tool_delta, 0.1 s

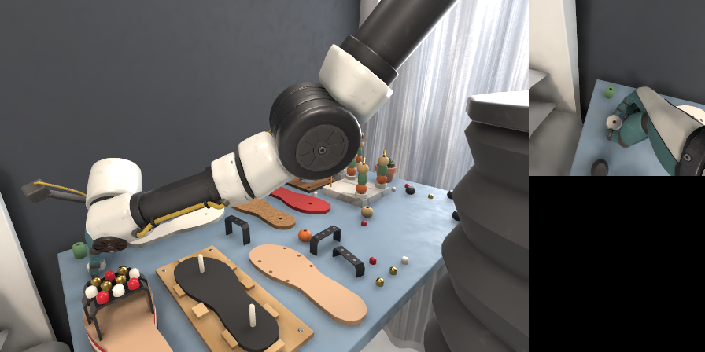R -346 330 464, -28 95 -13, -41 0 91, 17, tips 15 23 125, 15 66 126, 6 44 74, -10 40 66, -22 39 59. Base. Camera 346, -1 33 94, 100 4 0

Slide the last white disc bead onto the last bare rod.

R500500500500500500485t501505499i500494498m500500499r500500499l500500500 B500500500
